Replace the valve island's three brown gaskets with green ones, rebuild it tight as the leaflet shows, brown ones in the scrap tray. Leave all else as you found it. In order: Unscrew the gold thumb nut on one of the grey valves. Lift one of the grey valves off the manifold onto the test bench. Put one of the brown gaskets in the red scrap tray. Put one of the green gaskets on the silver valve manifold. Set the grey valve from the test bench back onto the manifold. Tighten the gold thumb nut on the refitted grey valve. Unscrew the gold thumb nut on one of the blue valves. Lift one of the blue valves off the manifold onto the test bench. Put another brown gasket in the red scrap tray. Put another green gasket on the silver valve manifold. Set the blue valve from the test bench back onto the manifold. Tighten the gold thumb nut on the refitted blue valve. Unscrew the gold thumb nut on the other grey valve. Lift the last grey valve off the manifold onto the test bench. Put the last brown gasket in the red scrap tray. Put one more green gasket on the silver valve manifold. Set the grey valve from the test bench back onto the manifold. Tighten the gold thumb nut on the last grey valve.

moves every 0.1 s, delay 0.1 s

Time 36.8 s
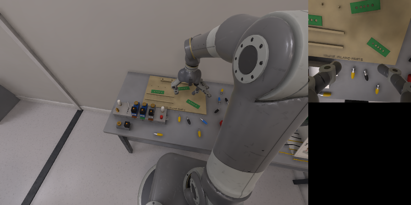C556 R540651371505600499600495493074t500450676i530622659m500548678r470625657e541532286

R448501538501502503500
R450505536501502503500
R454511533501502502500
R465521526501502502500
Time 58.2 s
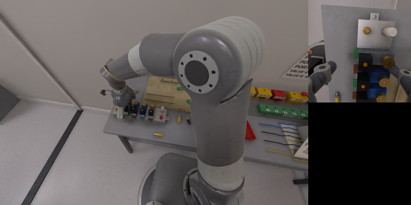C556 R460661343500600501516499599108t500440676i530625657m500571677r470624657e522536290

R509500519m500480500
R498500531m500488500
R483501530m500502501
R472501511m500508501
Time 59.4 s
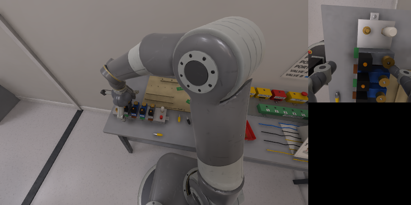C556 R460661343500600500516500599107t500440676i530625657m500571677r470624657e521536290

R509500520m500480501
R499500532m500488500
R483500529m500501500
R472500510m500507500
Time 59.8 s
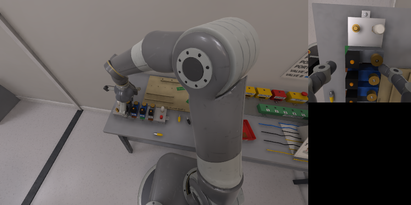C556 R460661352500600500516500599086t500440676i530625657m500549678r470624657e522538293

R473500491m500508500
R488499481
R505500480
R517500486
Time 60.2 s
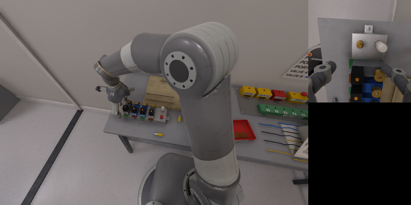C556 R453661348500600500516500599096t500440676i530625657m500558678r470624657e517540296

R524500488
R522500484m500488501
R512500482m500481501
R508500499m500479501
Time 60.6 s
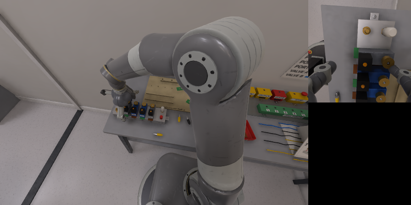C556 R460661343500600500516500599107t500440676i530625657m500570677r470624657e521536290

R509500519m500480501
R499500531m500488500e498510521
R485500531m500502500
R485501518m500507500
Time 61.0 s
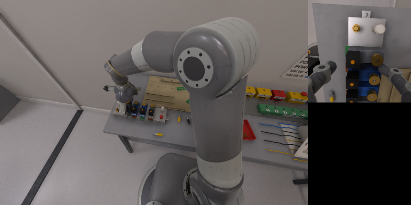C556 R460661352500600500516500599086t500440676i530625657m500549678r470624657e522538294

R495500505m500508500
Rm500505500
R501499500
R497501499
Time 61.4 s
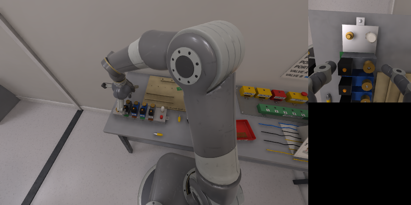C556 R458661355500600500516500599094t500440676i530625657m500557678r470624657e520541298

R487500493
R479499486
R488500481
R505500480
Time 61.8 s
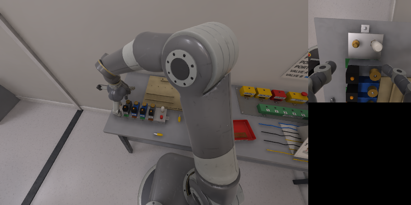C556 R452661350500600500516500599094t500440676i530625657m500557678r470624657e518541297

R518499485
R524500488
R520500484m500487501
R511500482m500481502
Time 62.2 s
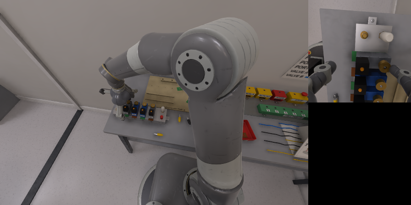C556 R459661345500600501515499599109t500440676i530625657m500572677r470624657e521537292

R508501499m500478502
R509501520m500480501
R499500532m500488500
R483500529m500502500
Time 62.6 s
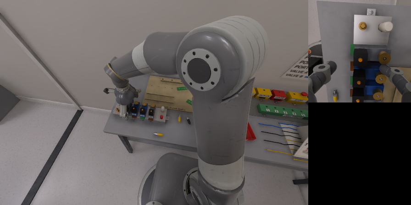C556 R463661348500600500516500599087t500440676i530625657m500551678r470624657e523536291

R472500510m500507500
R472500491m500509500
R488499481
R506500480
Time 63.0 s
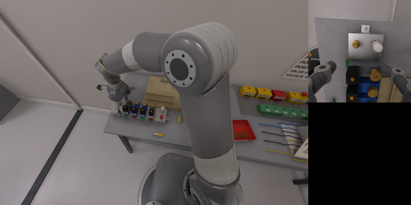C556 R452661350500600500516500599093t500440676i530625657m500556678r470624657e518541297

R518500486
R524500488
R521500484m500488501
R512500482m500481501
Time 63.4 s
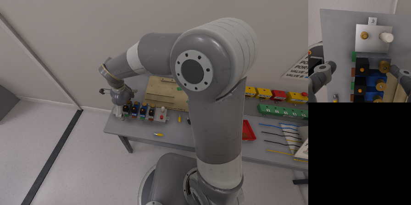C556 R459661345500600501515499599109t500440676i530625657m500572677r470624657e521537292

R509500499m500478501
R509500519m500480500
R498500531
R482501529m500502501
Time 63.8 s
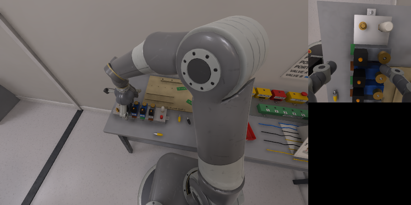C556 R463661348500600500516500599087t500440676i530625657m500551678r470624657e523536291

R472501511m500507501
R473500492m500508501
R489498481m500505500
R506499480
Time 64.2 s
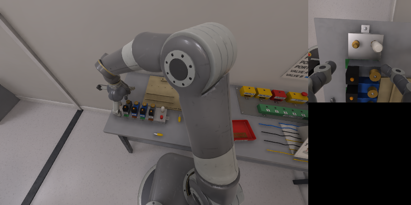C556 R452661350500600500516500599093t500439676i530625657m500556679r470624657e518541297

R517500485
R524500488
R522500484m500487500
R512500482m500481501
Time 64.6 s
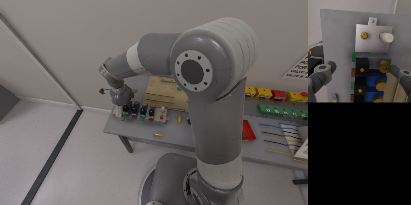C556 R459661345500600501515499599109t500440676i530625657m500572677r470624657e521537292

R508501499m500479501
R509500520m500481501
R499500532m500489500
R485500531m500502500
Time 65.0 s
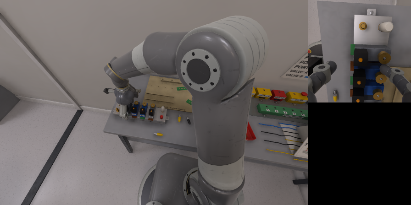C556 R463661348500600500516500599088t500440676i530625657m500551678r470624657e523536291

R485501518m500507500
Rm500508500
R501499500m500505500
hold
